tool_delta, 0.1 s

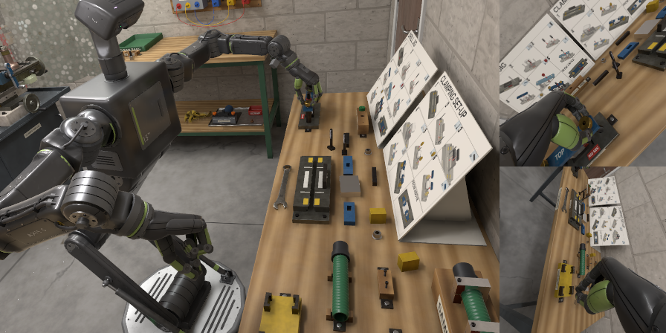R -150 501 464, 27 91 -30, 69 4 73, 0, tips 14 37 123, 19 48 125, 6 44 68, -10 41 60, -22 40 55. L 144 603 1329, -1 100 0, -92 -1 40, 21, tips 16 -30 124, 24 -66 125, 5 -66 125, -10 -41 58, -22 -41 53. Base. Camera 703, -6 54 84, 99 12 0

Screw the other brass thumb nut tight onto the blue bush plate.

R500500501500500500500t501503499i500503500m500500500r500500500l501500501 L500500500501500541485t501480494i499510497m500510497r499499499l500499498 B500500500
